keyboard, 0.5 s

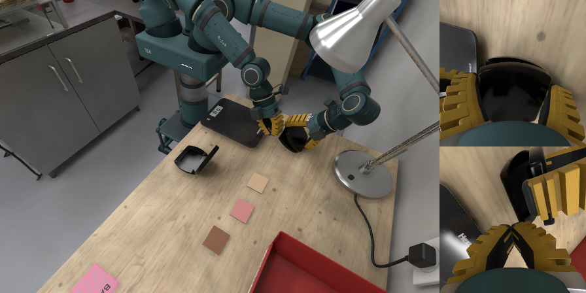R 191 511 471, 39 84 -39, 59 -55 -59, 0. L 274 519 468, -48 83 29, 71 56 -43, 72. Camera 560, 3 79 62, 100 -3 0

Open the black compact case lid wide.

R> d21 r3 s12 k2 q12 l2 L> d3 r2 s1 i2 j4 x11
